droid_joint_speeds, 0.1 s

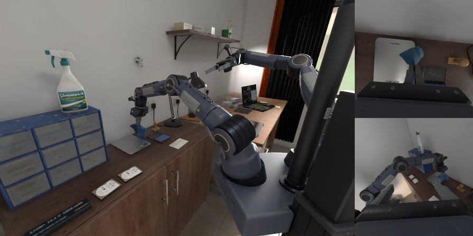R joints -10 53 35 46 24 82 -65, 509 137 1257, -35 87 -35, 93 29 -21, 110. L joints 23 59 -29 37 6 59 9, 612 592 908, 19 19 -96, 71 -70 0, 3. Torso joints 529. Camera -418 464 1333, 93 -12 -36, -13 -99 1

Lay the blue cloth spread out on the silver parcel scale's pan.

[0.00, 0.01, 0.00, -0.01, 0.00, 0.00, 0.00, 0.00, 0.27, -0.02, 0.09, 0.26, 0.06, -0.32, -0.28, 1.00, 0.000]
